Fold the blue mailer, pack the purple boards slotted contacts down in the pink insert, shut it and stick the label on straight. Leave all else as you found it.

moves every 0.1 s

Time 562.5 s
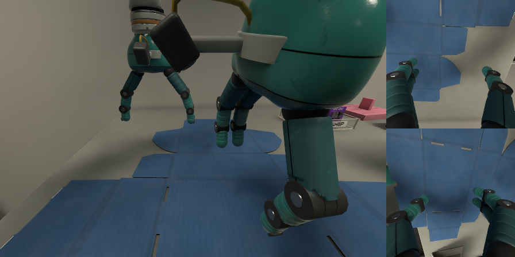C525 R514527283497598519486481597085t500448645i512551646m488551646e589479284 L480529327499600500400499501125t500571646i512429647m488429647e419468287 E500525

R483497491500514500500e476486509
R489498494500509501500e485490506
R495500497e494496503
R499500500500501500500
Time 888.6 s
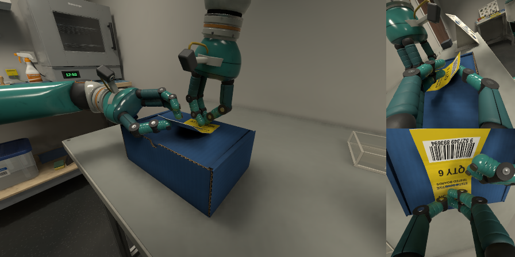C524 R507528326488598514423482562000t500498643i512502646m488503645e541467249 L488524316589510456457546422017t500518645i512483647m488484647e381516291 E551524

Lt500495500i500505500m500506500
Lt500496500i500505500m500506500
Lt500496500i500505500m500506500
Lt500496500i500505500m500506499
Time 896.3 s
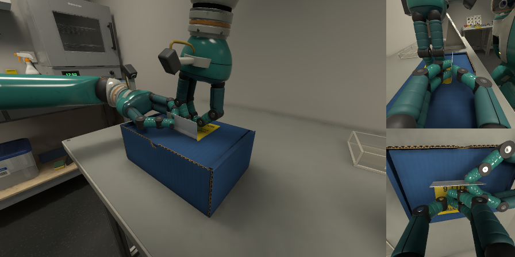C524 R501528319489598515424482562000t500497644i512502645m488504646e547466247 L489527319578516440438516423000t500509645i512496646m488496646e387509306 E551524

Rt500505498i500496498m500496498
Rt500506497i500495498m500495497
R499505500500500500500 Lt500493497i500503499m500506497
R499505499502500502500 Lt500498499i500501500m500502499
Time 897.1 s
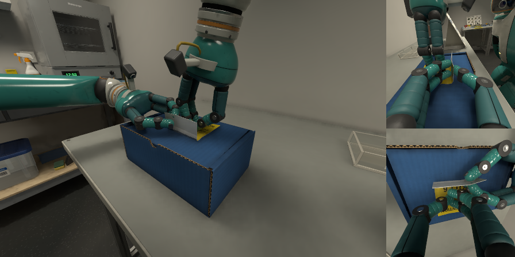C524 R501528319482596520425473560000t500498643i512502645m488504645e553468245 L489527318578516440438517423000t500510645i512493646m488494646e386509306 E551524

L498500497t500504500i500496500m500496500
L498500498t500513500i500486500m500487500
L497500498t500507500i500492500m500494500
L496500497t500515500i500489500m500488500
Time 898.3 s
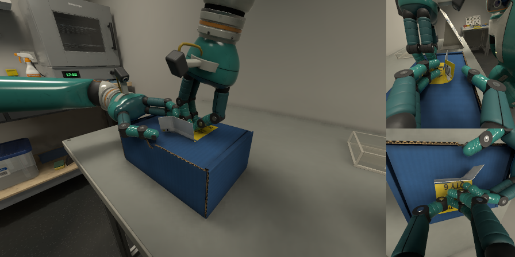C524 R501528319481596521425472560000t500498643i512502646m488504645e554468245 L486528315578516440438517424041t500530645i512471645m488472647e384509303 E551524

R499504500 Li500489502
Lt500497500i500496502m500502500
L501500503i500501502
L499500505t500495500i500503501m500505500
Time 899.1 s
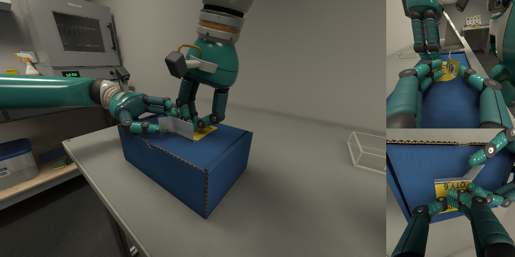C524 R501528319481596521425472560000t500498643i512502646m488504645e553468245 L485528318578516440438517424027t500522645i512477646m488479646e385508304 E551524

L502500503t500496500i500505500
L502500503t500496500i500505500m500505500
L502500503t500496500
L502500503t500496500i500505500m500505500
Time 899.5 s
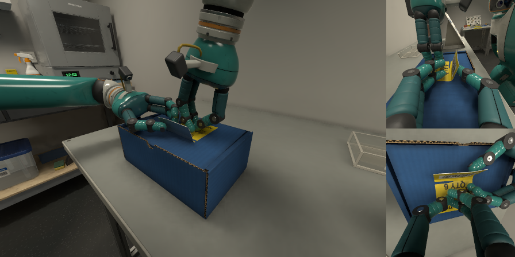C524 R501528319481596521425472560000t500498643i512502646m488504645e553468245 L486528319578516440438516424017t500517645i512482646m488484646e386509305 E551524

L502499503t500496500i500505500
L502499503
Lt500498499i500502499m500502499
Lt500499500i500502500m500501500
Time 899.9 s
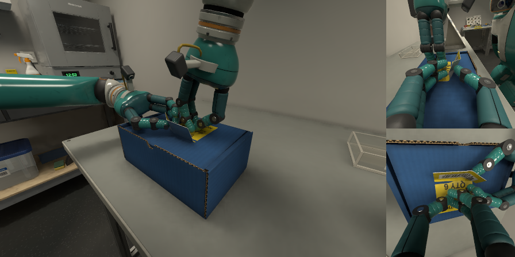C524 R501528319481596521425472560000t500498643i512502646m488504645e553468245 L487528320578516440438517424011t500514645i512486646m488487646e386509306 E551524

Lt500498499m500502499
hold
Li500501500
L499500500i500500499m500499500
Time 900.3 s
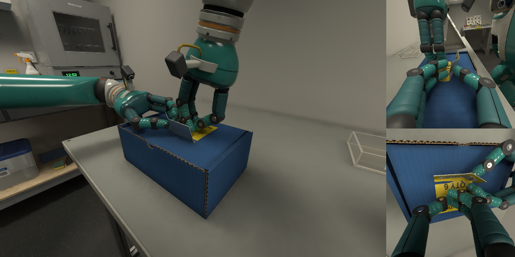C524 R501528319481596521425472560000t500498643i512502646m488504645e553468245 L487528320578516440438517424008t500513644i512488646m488488646e386509306 E551524

L498500499t500504501i500496500m500496501
L497501499t500507501i500494500m500493501
L496501498e499505495
L494500498t500507501i500494501m500493501e498505494
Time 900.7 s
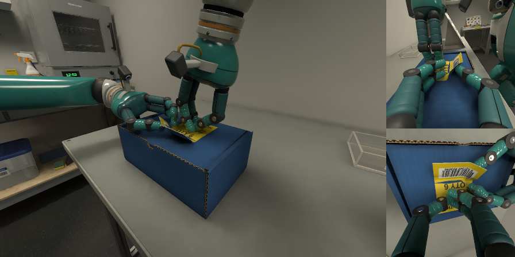C524 R501528319481596521425472560000t500498643i512502646m488504645e553468245 L486528319578516440438516423019t500519645i512483646m488482647e386509305 E551524

L494500499m500496500
L493500499t500506500i500494500m500494500
L493501499
L492501499
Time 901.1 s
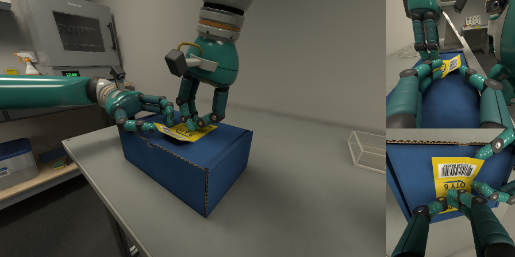C524 R501528319481596521425472560000t500498643i512502646m488504645e553468245 L483527319578516440438517424031t500525645i512477646m488477647e384509303 E551524

L492501500
L495501501
L498500501
hold
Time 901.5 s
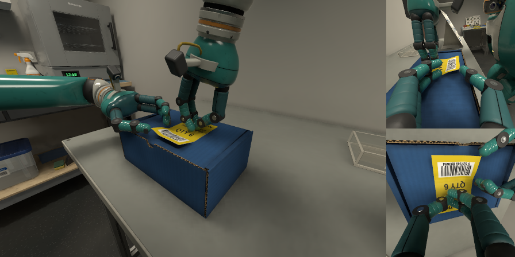C524 R501528319481596521425472560000t500498643i512502646m488504645e553468245 L481527319578516440438516423033t500526645i512476646m488476647e383509301 E551524

hold
L496500500
L491500500
L487500501
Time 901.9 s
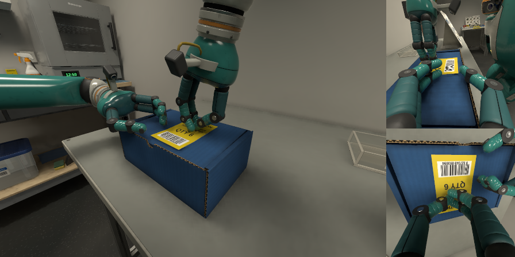C524 R501528319481596521425472560000t500498643i512502646m488504645e553468245 L478527319578516440438516424033t500526645i512476646m488476647e382508301 E551524

L484499503t500504500i500495500m500496500
L480495507t500513500i500487500m500487500
L476491511t500520500i500479500m500479500e496497496
L474484517t500519500i500481500m500481500e497499496
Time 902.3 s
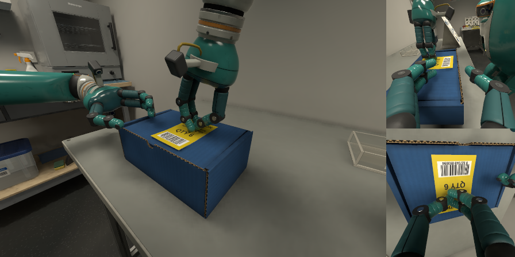C524 R501528319481596521425472560000t500498643i512502646m488504645e553468245 L469524322578516440438516424062t500540646i512461647m488461647e379507298 E551524

L473478521
L474475521
L476472522
L481476519
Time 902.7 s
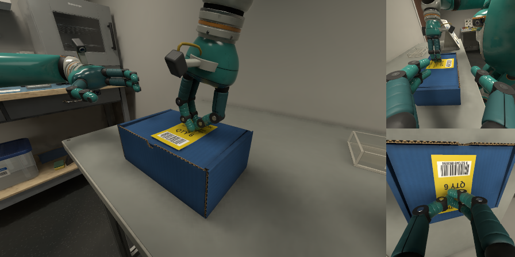C524 R501528319481596521425472560000t500498643i512502646m488504645e553468245 L458513332578516440438516423079t500549645i512453647m488453647e378502300 E551524

L486482514
L492490508
L497497503
hold
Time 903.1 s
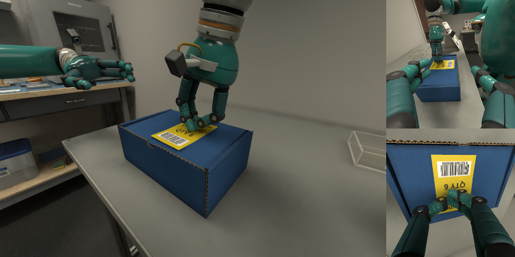C524 R501528319481596521425472560000t500498643i512502646m488504645e553468245 L455509335578516440438516424079t500549645i512453647m488453647e378499302 E551524

hold
R494497497497500496500
R488492493494501493500
R482491488496501495500
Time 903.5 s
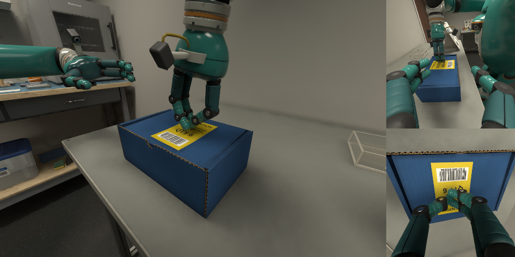C524 R498526317487598516424480562000t500498644i512502646m488504645e549465246 L455509335578516440438516424079t500549645i512453647m488453647e378499302 E551524

R479495482m500495498
R482502482e501495499
R488508488
R493511494
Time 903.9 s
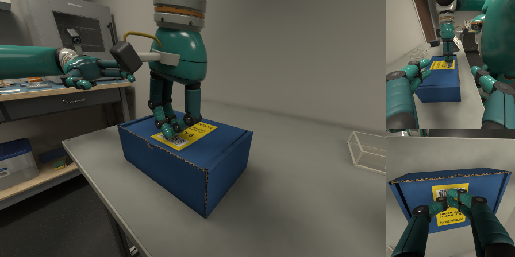C524 R491528310488598516424481562000t500498644i512502646m488504645e548463246 L455509335578516440438516424079t500549645i512453647m488453647e378499302 E551524

R497510498
R500506500
R500503499t500504498i500496498m500496498
R501497498t500506497i500494497m500495498
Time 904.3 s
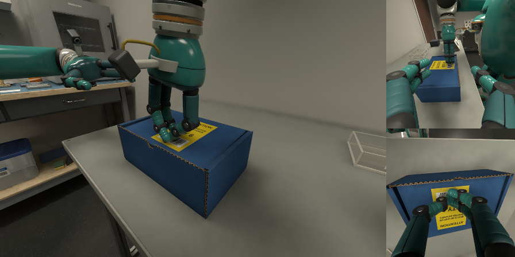C524 R491529310488598516424480562000t500498643i512502646m488504645e548465247 L455509335578516440438516424079t500549645i512453647m488453647e378499302 E551524

R503492496
R510494492
R514502488
R510508492
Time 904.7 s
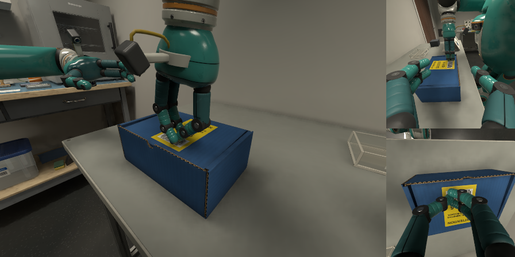C524 R494527307488598516424481562000t500498643i512502646m488504645e554464244 L455509335578516440438516424079t500549645i512453647m488453647e378499302 E551524

R503509498
R500506500
R499503500
R497497502
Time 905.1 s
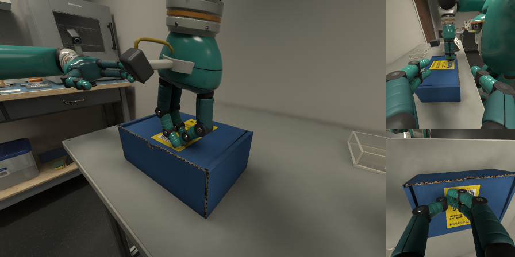C524 R495529306488598516424481562000t500498643i512502645m488504645e555465244 L455509335578516440438516424079t500549645i512453647m488453647e378499302 E551524

R493491505
R486490512i500494498
R480494518
R481501517
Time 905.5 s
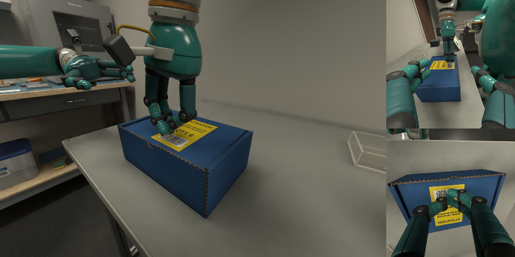C524 R488526312488598515424481562000t500498643i512502646m488504645e547464247 L455509335578516440438516424079t500549645i512453647m488453647e378499302 E551524

R486507513e479502506
R493510507
R498510502
Rt500503499i500496498m500497499
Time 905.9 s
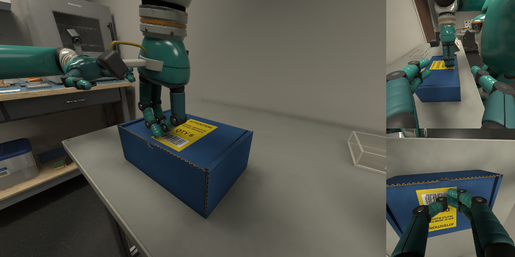C524 R486529315488598516424480562000t500498643i512502646m488504645e541465249 L455509335578516440438516424079t500549645i512453647m488453647e378499302 E551524

R501503500t500501500i500499500m500499500
R503497503t500504498i500496498m500496498
R507491507t500506498i500494498m500494498
R513489515t500506497i500494497
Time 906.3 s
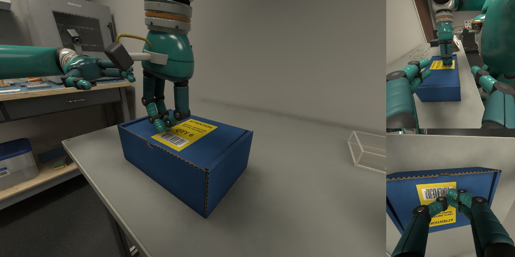C524 R487527316488598515424481562000t500497644i512502646m488504646e541465249 L455509335578516440438516424079t500549645i512453647m488453647e378499302 E551524

R519493521m500495498
R518501520t500504498i500496498m500497498
R514507515
R508509508t500505498m500496498
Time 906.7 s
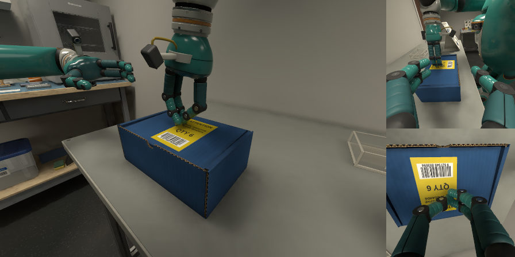C524 R495527325488598515424481562000t500498644i512502646m488504646e537466249 L455509335578516440438516424079t500549645i512453647m488453647e378499302 E551524

R502509503t500506497i500495497m500495498
R500506501t500503499i500496499m500497499
Rt500501500i500498500m500498500
Rt500504498i500495498m500495498
Rt500505498
Rt500504498
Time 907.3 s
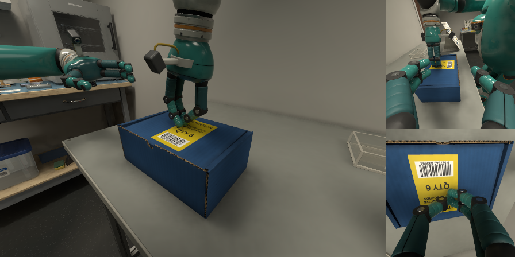C524 R495528325488598516424480562000t500498644i512502646m488504646e537468250 L455509335578516440438516424079t500549645i512453647m488453647e378499302 E551524

Rt500505498i500495498
R500502500 Lt500504500i500496500m500496500
R500492500i500494498 Lt500512500i500488500m500487500
R500480499i500495498 Lt500520500i500480500m500480500
R501470498t500488505i500512504m500512504 Lt500520501i500481501m500481501
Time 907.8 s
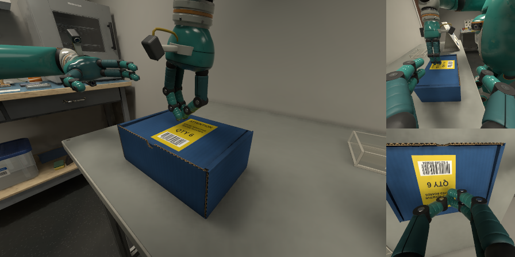C524 R495522325488598516424481562000t500498644i512503646m488504646e537465249 L455509335578516440438516424109t500564646i512438647m488437647e378499302 E551524

R503468495t500456509i500540507m500543507e505479497 Lt500512500m500488500
R512469489t500437505i500565502m500559504e519478494 Lt500505500i500492499m500492499
R523472482t500446498i500552499e533481489 Lt500505499i500496499
R531481476t500465493i500537493m500536493e543488485 Lt500504499
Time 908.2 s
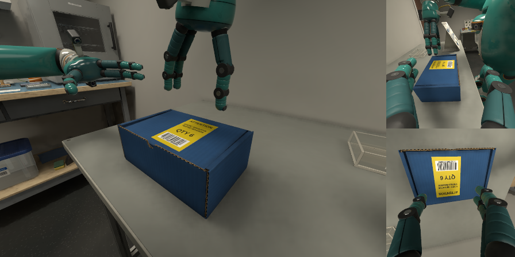C524 R502510319488598516424481562106t500437650i512561651m488559652e546457246 L455509335578516440438516424126t500575646i512427647m488427647e378499302 E551524

R534486473t500481493m500519494e544491481
R536492471t500490496e543496479
R534491473e539496477
R529494477t500499500e531497480
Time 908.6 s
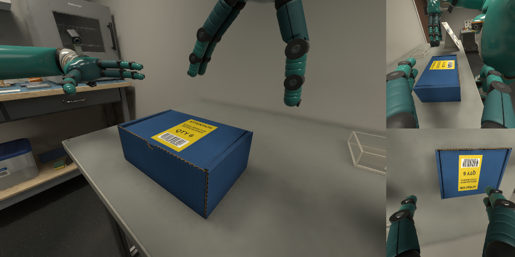C524 R516506308488598516424480562126t500424645i512573647m488573647e565454237 L455509335578516440438516424126t500576645i512427647m488426647e378499302 E551524

R522496482t500501500
R512497490
hold
hold
